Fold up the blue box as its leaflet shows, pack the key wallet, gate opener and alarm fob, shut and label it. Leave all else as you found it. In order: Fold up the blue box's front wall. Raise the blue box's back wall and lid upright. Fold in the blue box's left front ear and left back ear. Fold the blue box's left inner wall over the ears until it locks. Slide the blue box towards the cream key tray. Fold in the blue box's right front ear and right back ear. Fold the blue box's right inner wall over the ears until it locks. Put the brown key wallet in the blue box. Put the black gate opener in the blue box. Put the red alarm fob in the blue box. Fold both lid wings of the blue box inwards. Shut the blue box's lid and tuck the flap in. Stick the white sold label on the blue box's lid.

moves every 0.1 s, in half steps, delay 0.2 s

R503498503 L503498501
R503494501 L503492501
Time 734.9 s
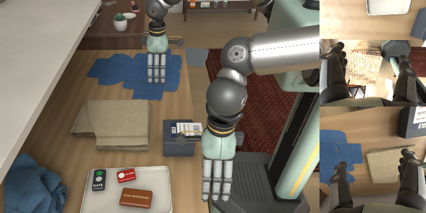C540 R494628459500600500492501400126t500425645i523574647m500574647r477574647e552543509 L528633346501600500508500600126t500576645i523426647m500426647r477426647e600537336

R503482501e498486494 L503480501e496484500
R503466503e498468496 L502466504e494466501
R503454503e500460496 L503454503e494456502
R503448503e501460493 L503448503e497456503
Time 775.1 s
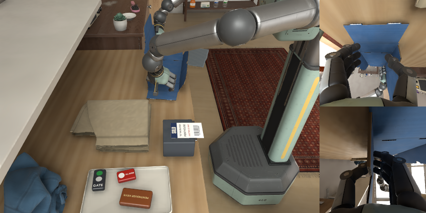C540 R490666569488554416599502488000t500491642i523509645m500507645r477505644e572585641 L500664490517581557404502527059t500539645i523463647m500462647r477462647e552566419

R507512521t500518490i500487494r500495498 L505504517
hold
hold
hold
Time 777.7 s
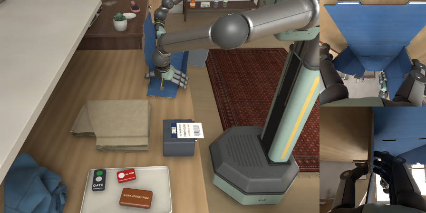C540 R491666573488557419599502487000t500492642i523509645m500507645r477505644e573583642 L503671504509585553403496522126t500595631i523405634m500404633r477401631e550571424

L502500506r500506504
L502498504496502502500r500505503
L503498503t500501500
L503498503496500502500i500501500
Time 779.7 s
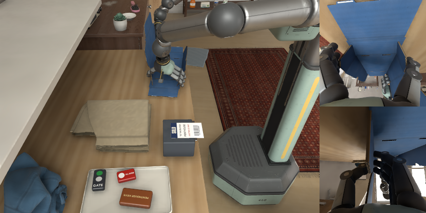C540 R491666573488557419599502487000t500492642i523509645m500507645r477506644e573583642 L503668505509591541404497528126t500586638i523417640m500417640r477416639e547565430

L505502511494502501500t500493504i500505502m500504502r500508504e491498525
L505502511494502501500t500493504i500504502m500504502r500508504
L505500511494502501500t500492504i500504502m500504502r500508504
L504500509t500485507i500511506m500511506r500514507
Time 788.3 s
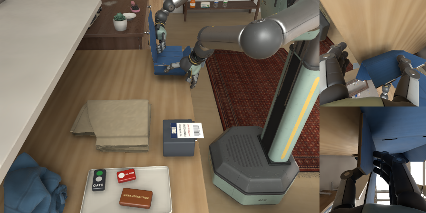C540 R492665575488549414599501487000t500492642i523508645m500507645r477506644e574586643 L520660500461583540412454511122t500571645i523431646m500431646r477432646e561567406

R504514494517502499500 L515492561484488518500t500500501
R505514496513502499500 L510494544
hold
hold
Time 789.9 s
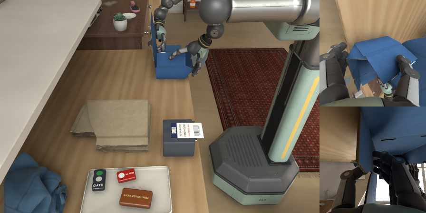C540 R492666574491557419599502490000t500491643i523507645m500507645r477506644e572582642 L524658521446582517417445501119t500569645i523432646m500432646r477431646e543564449

L484498509m500502501r500502501
Lm500502501r500502501
Lm500503501r500503501
Lt500501500r500503501
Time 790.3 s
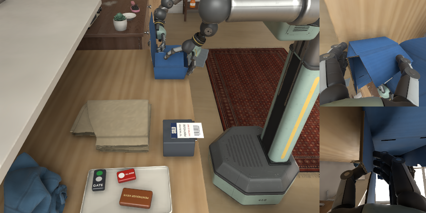C540 R492666574490558419599502489000t500491643i523508645m500507645r477506644e572582642 L518657522447583515416446502119t500568645i523433646m500431646r477432646e543564450

Lr500503501
R511514500502498499500 L496500506500504500500m500503501
L490500507500506500500t500501500r500503501
Lm500503501
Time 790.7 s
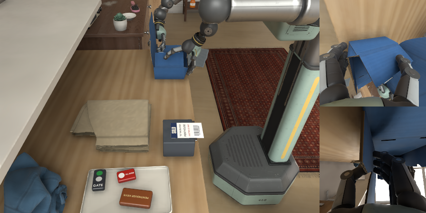C540 R492666574490558419599502490000t500491643i523508645m500507645r477506644e572582642 L518657522447583516416446502118t500568645i523433646m500432646r477433646e543564449

Lt500501500
Lt500501500
hold
L499502509t500499500i500501500m500501500r500501500
R508514499501496497500 L493502525497502493500t500496501i500503501m500502501r500502501
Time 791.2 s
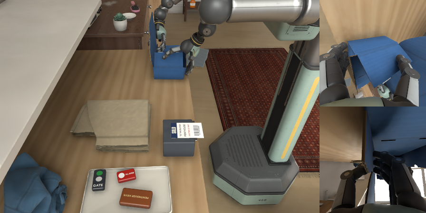C540 R492666574490558419599502490000t500491643i523508645m500507645r477506644e572582642 L517657522447583516416446504118t500569645i523433646m500433647r477433647e543564448

R508514499501494497500 L489504541494502485500t500491502i500505501m500505501r500505501
R508514499501492497500 L489508550492500482500t500484503i500508502m500509502r500509502
R508514499501492497500t500520488i500486493m500493498r500495499 L495512550495498483500t500481503i500511502m500511502r500511502e497504534
L499508533497498488500t500485502r500508502e498506516
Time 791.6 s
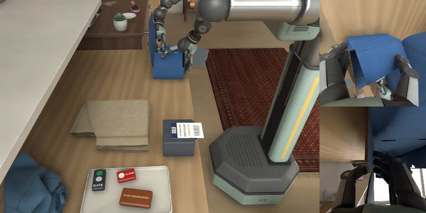C540 R492666574493558419600502492000t500491642i523508645m500507645r477505644e571582641 L515658527453587514412452506112t500564646i523434647m500434647r477435647e543563452

L500504515t500493501i500506501m500505501r500505501
Lt500501499i500502500m500501500r500501500
Lt500507498i500500499m500499499r500499499
hold
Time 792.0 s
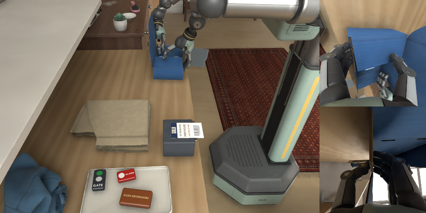C540 R492666574495558418600502495000t500492642i523508646m500507645r477506645e570582640 L515659531459591511409459506095t500553648i523440648m500440648r477440648e542563459

Rt500519489m500492496r500493497 Lt500503498i500502499m500502499r500502499
Lt500502499i500503500
L501504506498500496500m500502500r500502500
L498512512494502485500t500502499i500501500m500501500r500501500
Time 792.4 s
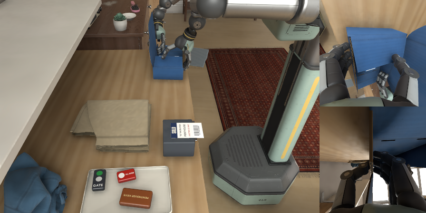C540 R492666574495558418600501495000t500492642i523508646m500507645r477506645e570582640 L515659532459591511409459505101t500558646i523439646m500439647r477439647e542563459

L498522516490502472500t500503499m500500501r500499500
L497526512491500465500t500504499i500499500m500499500
L497524508494500466500
L499516503496500480500t500503500
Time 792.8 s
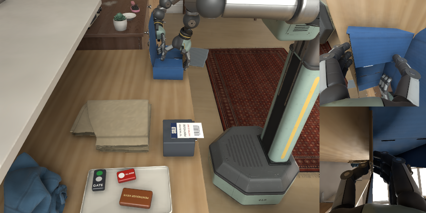C540 R492666574495558418600502495000t500492642i523508646m500507645r477506645e570582640 L514662533476597506403475508104t500561645i523440646m500439647r477439647e542565464

hold
L504504500499500498500
hold
L501506497498500496500t500498500i500501500m500502500r500501500
L501516487493500483500t500495501i500502500m500501500
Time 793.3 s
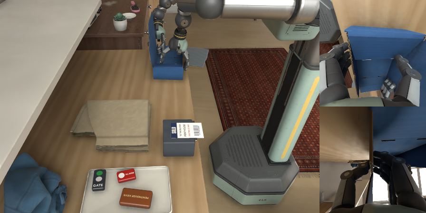C540 R492666574495558418600501495000t500492642i523508646m500507645r477506645e570582640 L514664534484599505402484508108t500564645i523439646m500439647r477439647e542566466

L501522476491500473500t500493501i500503500m500502500r500502500e500508511
L502518473495506478500t500495501i500501500m500501500r500501500e499500498
L503510472497514488500t500499500i500498500m500498500r500498500e497500484
L507506475498520494500t500505500i500494500m500495500r500494500e498504481
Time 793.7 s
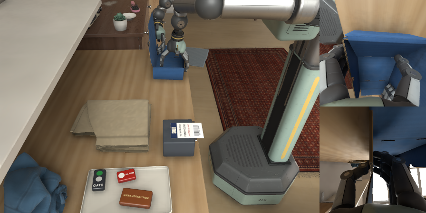C540 R492666574495558418600501495000t500492642i523508646m500507645r477506645e570581640 L514667531494600501401494509106t500563645i523440646m500440647r477440647e542567468

L508504479497524499500t500503500i500497500m500498500r500498500
L504502483499528503500t500505500i500496500m500496500r500496500
Ri500485492m500492497 L499502483500530504500t500502500i500499500m500499500r500499500
L495504483498532505500t500503500i500498500m500497500r500498500
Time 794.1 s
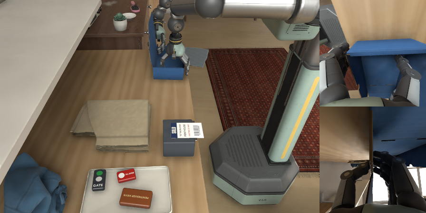C540 R492666574495558418600501495000t500492642i523508646m500507645r477506645e570581640 L515668525499600500404499526111t500565645i523437647m500437647r477437647e542565464

L492506482499534507500t500502500m500499500
L488504483499534507500t500501500
L489506485497532508500t500498500i500502500m500502500r500502500
L491506489498528510500t500495501m500501500r500501500
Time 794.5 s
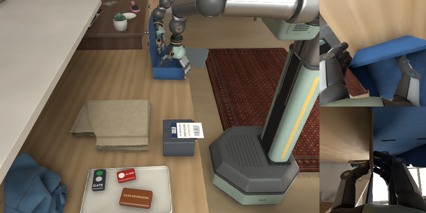C540 R492666574495558418600501495000t500492642i523508645m500507645r477506645e570581640 L514668521496600500412496547116t500568645i523435646m500434647r477435647e542563461

L492504491497526512500t500489502i500505501m500504501r500504501
L491504493497524512500t500481503i500508502m500508502r500507502
L489504494495522513500t500488502i500505501m500505501r500504501
L491506493495522513500t500496500i500501500m500501500r500501500
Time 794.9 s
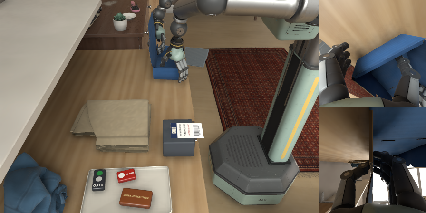C540 R492666574495558418600501495000t500492642i523508645m500507645r477506645e570581640 L511669518488599501426491567112t500566645i523437647m500436647r477436647e542561459

L493504494494524511500
L491504493497524512500t500500499
L489504494497522512500t500498500i500500499m500500499r500500499
L490504496495522513500t500497500i500501500m500501500r500501500
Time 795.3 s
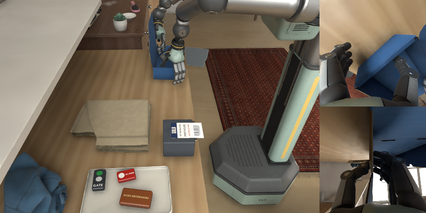C540 R492666574495558418600501495000t500492642i523508645m500507645r477506645e570581640 L508669517479598500441487580101t500559646i523441648m500440648r477440648e543559459

L490504496495522513500t500496500i500502500m500502500r500502500
L491504499494518511500t500496500i500502500r500502500
L493502499494514511500
L494502501494514511500t500496500m500501500
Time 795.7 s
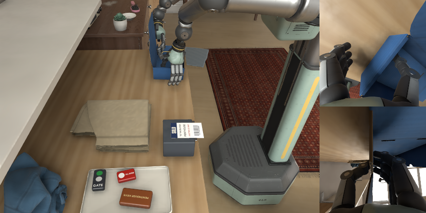C540 R492666574495558418600501495000t500492642i523508645m500507645r477506645e569581640 L506670516470595502458484589101t500559646i523441647m500440647r477440648e543557457

L494502502494512511500i500501500m500502500r500501500
L494500502494512511500i500501500r500501500e500500504
L496500502494512511500t500497500i500502500r500502500
L495500504494512511500t500496500m500502500
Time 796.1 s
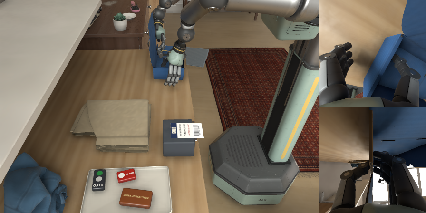C540 R492666574495558418600501495000t500492642i523508645m500507645r477506645e569581640 L503670515461592502471485595097t500557645i523443647m500442647r477442647e543555459

L494502502494512511500i500502500e498516486
L496502502494512511500r500502500
L496502502494512511500t500496501i500502500m500502500
L495500504494512511500e498514486
